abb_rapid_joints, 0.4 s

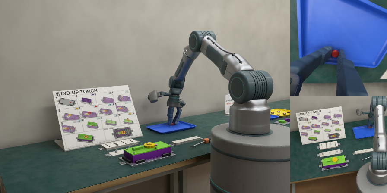R joints 21 57 77 13 48 -19, 660 -196 819, 4 17 -99, 19 97 17, 20. Torso joints 182. Base. Camera -553 1026 1245, 76 -64 -15, -65 -76 -2
MoveAbsJ [21.0,56.9,76.7,13.1,48.2,-18.8], vmax, fine, tool0;
g_MoveTo 20.2;
Set_torso [181.5];
Set_base [0.0,0.0,0.0];

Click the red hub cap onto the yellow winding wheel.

MoveAbsJ [20.8,54.8,77.5,12.9,49.5,-18.3], vmax, fine, tool0;
g_MoveTo 16.2;
Set_base [0.1,-0.1,0.0];
